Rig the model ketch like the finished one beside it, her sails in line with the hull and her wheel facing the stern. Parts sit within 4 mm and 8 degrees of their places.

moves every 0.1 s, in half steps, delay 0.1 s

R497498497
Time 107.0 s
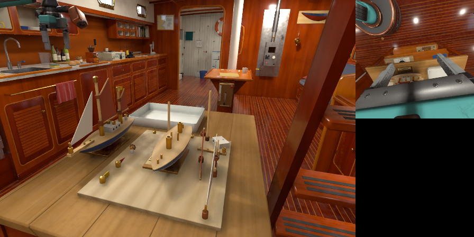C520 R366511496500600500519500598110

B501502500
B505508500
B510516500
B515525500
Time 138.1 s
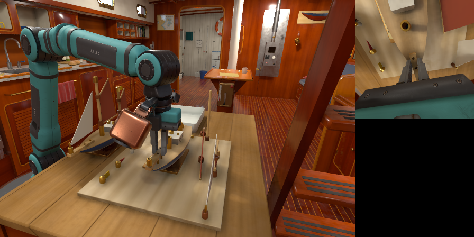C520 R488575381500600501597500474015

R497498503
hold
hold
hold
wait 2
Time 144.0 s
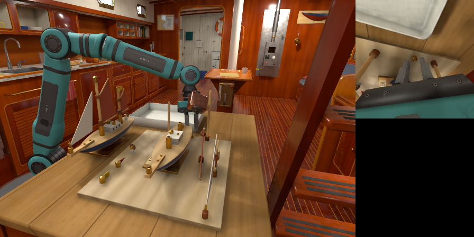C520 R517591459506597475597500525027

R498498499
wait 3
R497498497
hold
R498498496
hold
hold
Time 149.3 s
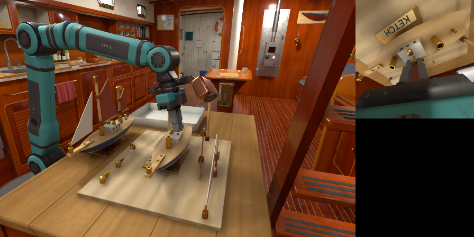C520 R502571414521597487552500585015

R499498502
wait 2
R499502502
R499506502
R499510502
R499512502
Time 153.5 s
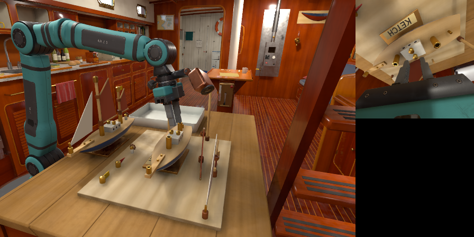C520 R500566415522597486552500585028

R506498528 B499489500
R507498532 B499487500
R508498535 B499486501
R508496535 B499485501
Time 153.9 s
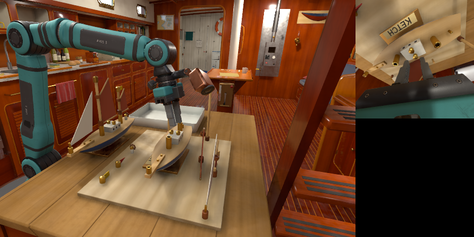C520 R500566415522597486552501585028

R508498538 B499485501
R509498539 B498484500
R508498540 B498483500
R510498542 B498483500
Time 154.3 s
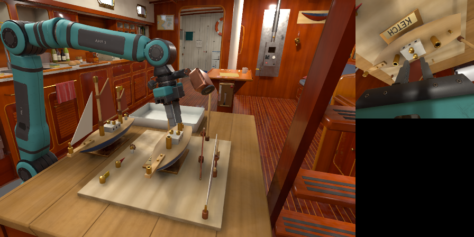C520 R500566415522597486552501586028

R510498542 B499483501
R511498543 B498482501
R512496546 B498482501
R510496545 B498482500
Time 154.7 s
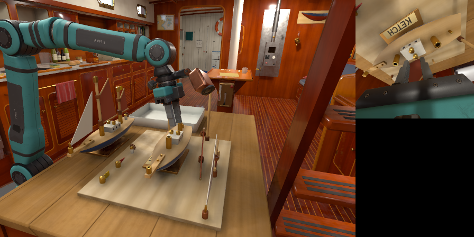C520 R500566415522597486552501586028

R510496545 B499482500
R512498546 B499482501
R510498545 B498482501
R510498545 B498483500
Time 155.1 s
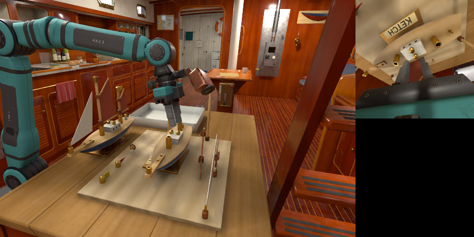C520 R500566415522597486551501586028

R510496542 B498483500
R509498539500502500500 B499484501
R509498539 B499484501
R508498538 B499485500
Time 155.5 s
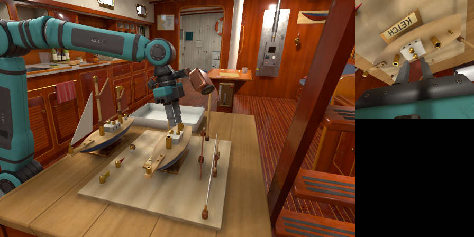C520 R500566415522597486552501586028

R506496536 B498485500
R508496535 B498486501
R507496532 B499488501
R507498529 B499489500
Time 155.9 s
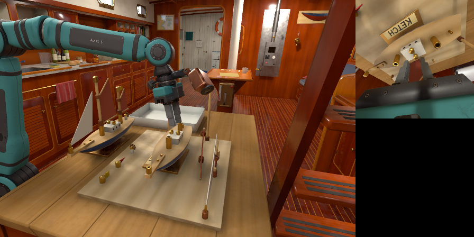C520 R499566415522597486552501585028

R507498526 B499490500
R504498524 B499490500
R503498521 B500492500
R503500518 B500493500
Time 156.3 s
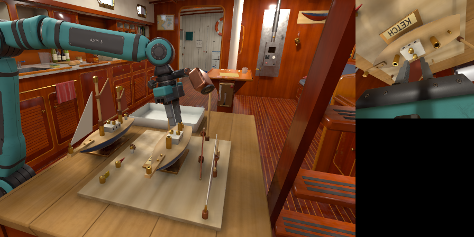C520 R500566415522597486552501585028

R501498514 B500495501
R501498511 B499496501
hold
R499498504 B500499500
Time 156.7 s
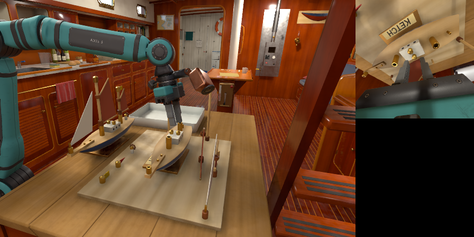C520 R500566416522597486552501586028

hold
R499498502
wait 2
R491496498498494499500
R481496498498486499500
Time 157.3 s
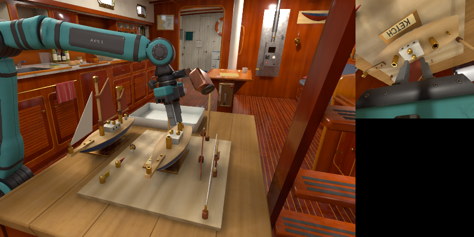C520 R500566416522597486552501586028

R470496496498474496500
R461500494499462494500
R458502494498454493500
R457508493498450493500
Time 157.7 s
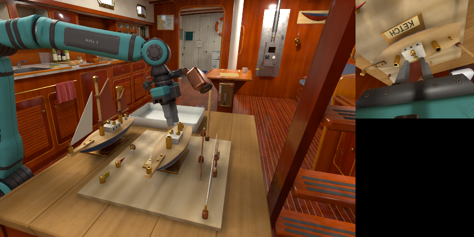C520 R497566416525596488542501591028

R457508496498450493500
R455510494499450492500
R454512496501450493500
R454512496501450493500
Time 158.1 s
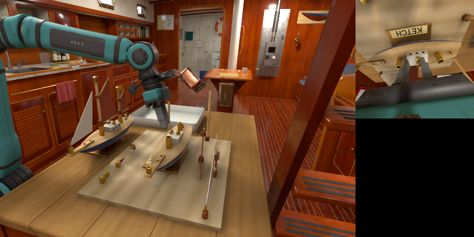C520 R490567415530595494516501599028

R456512497501450493500
R456514497501450493500
R456514497501448493500
R454514499502448491500
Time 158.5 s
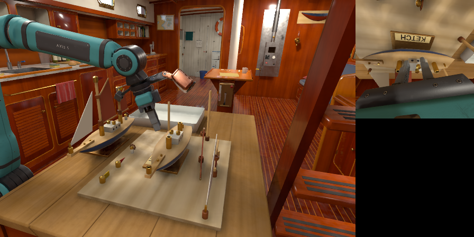C520 R483570414534594503489501599028

R456516497504448493500
R454516499504450493500
R454518499505450494500
R454518499505450494500
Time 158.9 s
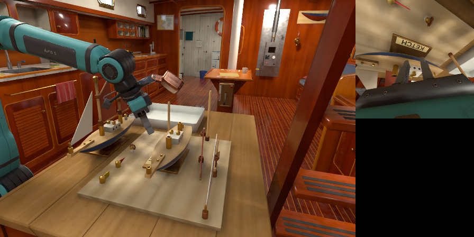C520 R477572414536592514462501592028

R454520499504450495500
R454520499504448495500
R454520499504448495500
R455522502507448495500
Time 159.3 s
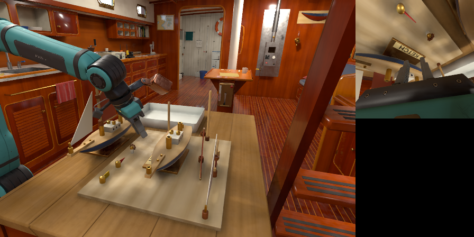C520 R470576414533591526438501579028

R455522502507450495500
R456524503507450495500
R458526504505450497500
R461528504507452498500
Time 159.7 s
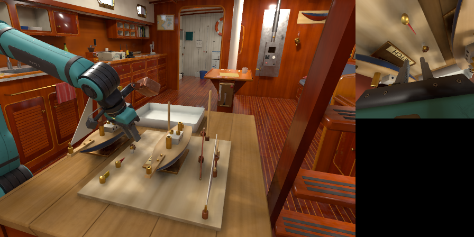C520 R463580414527589537419501559028

R466526506506456499500
R474526507506462499500
R482520506504472498500
R489514507503480500500
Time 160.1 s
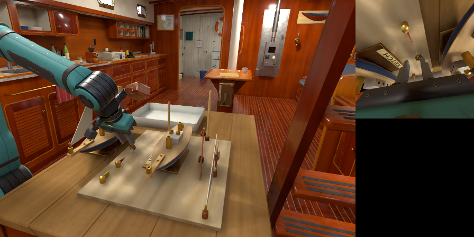C520 R458584415518587545407500537028

hold
hold
hold
hold
